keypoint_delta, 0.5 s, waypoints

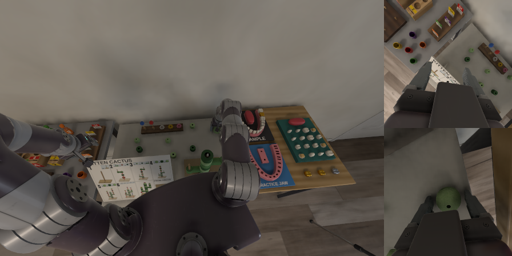R 191 931 594, 0 100 1, 99 0 -10, 78. L -459 564 262, -28 90 33, 76 0 65, 78. Base. Head -20 57. Camera 946, 0 84 55, 100 0 0

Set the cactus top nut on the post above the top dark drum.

R500487500533501497467501503 L500500500 B500500500
